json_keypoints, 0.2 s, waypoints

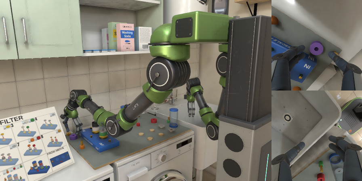R 456 -386 84, 0 0 -100, -75 66 0, 64, tips 0 -41 145, 12 40 147, -12 40 147. L 739 366 64, 0 0 -100, 90 44 0, 62, tips 0 40 145, 12 -39 147, -12 -39 147. Base. Camera -416 737 546, 79 -58 -21, -60 -80 -3
{"right": {"points": [456.0, -385.7, 204.3, 487.5, -413.6, 84.3, 424.1, -358.4, 84.3], "thumb": [0.0, -41.1, 145.3], "index": [11.5, 40.1, 147.0], "middle": [-11.5, 40.3, 146.7]}, "left": {"points": [739.2, 366.3, 184.4, 776.1, 384.7, 64.4, 702.3, 348.2, 64.4], "thumb": [0.0, 40.3, 145.5], "index": [11.5, -39.3, 146.8], "middle": [-11.5, -39.0, 146.5]}, "base": [0.0, 0.0, 0.000]}

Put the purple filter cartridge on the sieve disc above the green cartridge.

{"right": {"points": [456.0, -385.3, 204.8, 487.8, -413.4, 84.8, 423.9, -357.8, 84.7], "thumb": [0.0, -40.9, 145.3], "index": [11.5, 40.4, 147.0], "middle": [-11.5, 40.4, 145.9]}, "left": {"points": [738.9, 366.7, 163.0, 771.2, 382.7, 43.0, 706.3, 350.6, 43.0], "thumb": [0.0, 35.3, 145.5], "index": [11.5, -34.3, 146.8], "middle": [-11.5, -34.1, 146.5]}, "base": [-0.1, 0.0, 0.000]}
